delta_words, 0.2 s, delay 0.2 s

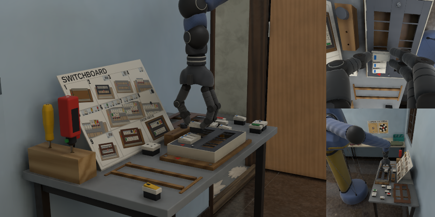R 100 367 1361, 0 100 -1, 85 -1 -53, 39, tips 0 -32 176, 15 30 178, -15 30 178. Camera 467, 0 23 97, 100 2 0

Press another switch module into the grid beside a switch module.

R left 1 down 24 away 1 ccw 1 close 15t500507498i500495498m500494499
